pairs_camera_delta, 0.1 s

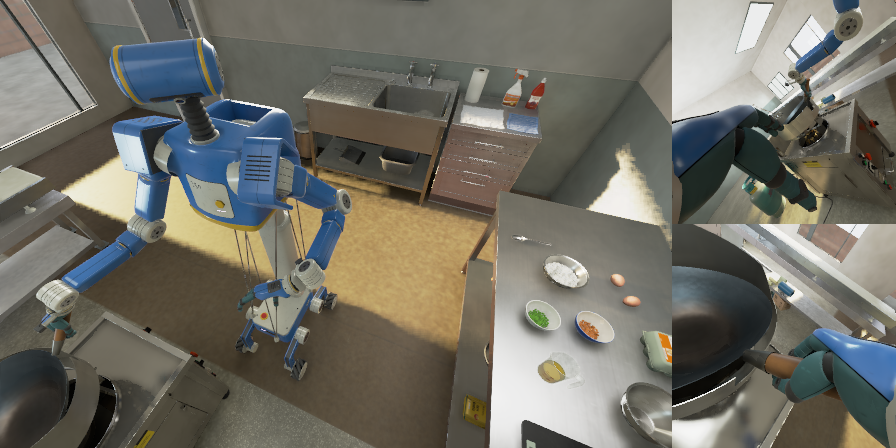R -934 387 960, 12 84 53, -97 -3 25, 0, tips 16 42 121, 21 50 125, 5 40 121. L -254 266 907, -43 70 58, 85 11 51, 96, tips 15 12 123, 21 -106 124, 4 -106 125. Base. Camera 1724, -2 -67 -75

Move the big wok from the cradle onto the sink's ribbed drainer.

R: position x=-3 y=-23 z=-30 rotation rx=+1.3 ry=-0.2 rz=-0.6 thumb thumb_x=+3 thumb_y=+27 thumb_z=-13 index index_x=-3 index_y=-27 index_z=-16 middle middle_x=+0 middle_y=-4 middle_z=-3 | L: position x=+1 y=-1 z=+0 rotation rx=-0.1 ry=-0.1 rz=+0.0 | base forward=+0 left=+0 turn_left=+0.0
